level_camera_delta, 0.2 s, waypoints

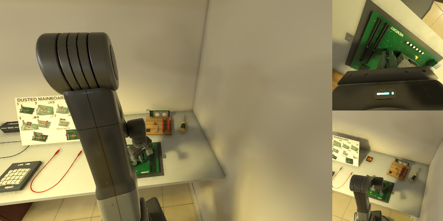R -125 608 423, 0 100 0, -71 1 -70, 7. Base. Camera 651, 0 57 82, 100 0 0

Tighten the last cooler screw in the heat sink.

R499500499500523500506 B500500500
